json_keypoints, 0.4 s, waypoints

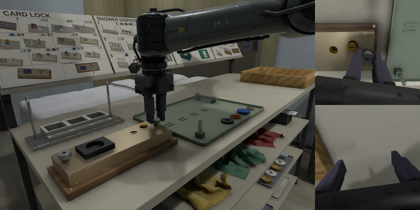R 428 -346 221, 0 0 -100, 0 100 0, 94. L 356 418 72, 0 0 -100, -19 -98 0, 24. Base. Camera -42 778 271, 70 -65 -29, -69 -73 -3
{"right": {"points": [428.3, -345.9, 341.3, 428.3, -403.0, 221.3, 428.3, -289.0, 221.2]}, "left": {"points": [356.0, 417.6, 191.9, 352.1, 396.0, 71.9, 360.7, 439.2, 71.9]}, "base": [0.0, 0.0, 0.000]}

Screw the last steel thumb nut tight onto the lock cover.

{"right": {"points": [428.2, -345.5, 341.5, 428.2, -402.5, 221.5, 428.2, -288.5, 221.5]}, "left": {"points": [355.4, 419.2, 191.9, 348.1, 390.3, 72.0, 363.8, 447.2, 71.8]}, "base": [0.3, 0.1, 0.000]}
